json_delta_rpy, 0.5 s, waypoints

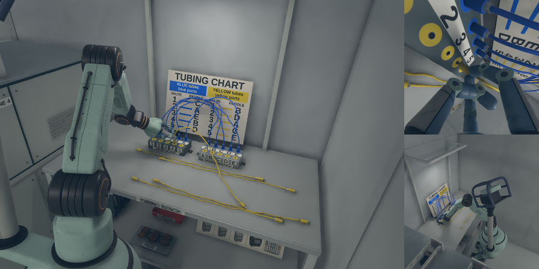R 556 -17 83, 47 -67 -57, 23 -53 82, 14, tips 0 28 100, 8 0 141, -9 1 143. Base. Camera -447 -423 712, 84 23 -49, 28 -96 4

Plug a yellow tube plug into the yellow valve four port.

{"arm": {"position": {"x": -0.8, "y": 3.0, "z": -0.4}, "rotation": {"roll": -0.7, "pitch": 1.0, "yaw": 0.0}, "grip": 0.08, "thumb": {"thumb_x": 0.0, "thumb_y": 0.1, "thumb_z": -0.1}, "index": {"index_x": -14.4, "index_y": -2.3, "index_z": -8.5}, "middle": {"middle_x": 14.0, "middle_y": -2.3, "middle_z": -7.6}}, "base": {"forward": -0.1, "left": 0.1, "turn_left": 0.0}}
